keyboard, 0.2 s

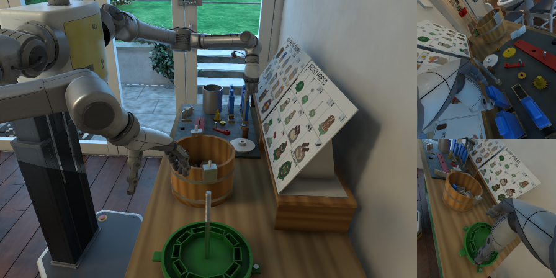R -111 407 540, 0 100 0, 79 0 62, 104, tips 9 -10 133, 25 112 135, 6 113 135, -11 113 131. L 189 520 1314, 0 100 0, 3 0 100, 24, tips 14 -23 134, 16 -79 136, 7 -47 80, -11 -44 71. Base. Camera 1463, 1 50 87, 100 -2 0

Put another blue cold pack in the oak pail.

L> d1 f2 w1
